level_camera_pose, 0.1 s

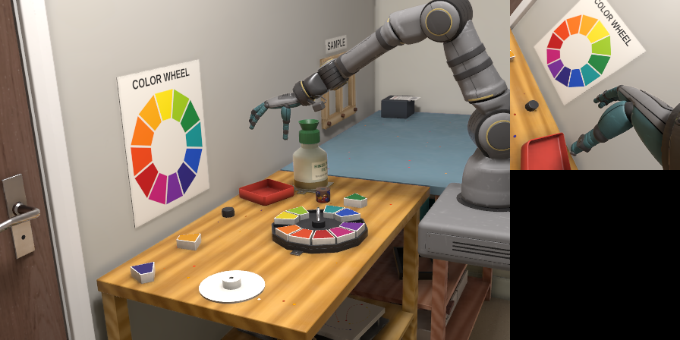R 17 350 1510, -33 93 17, -93 -35 12, 77, tips 12 -6 105, 18 84 105, 3 84 106. Base. Camera 552, -2 29 96, 100 6 0
R504588627467593517407465512077t500500500i500500500m500500500 B500500500

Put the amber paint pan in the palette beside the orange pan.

R504588628467593517407465512077 B498516499
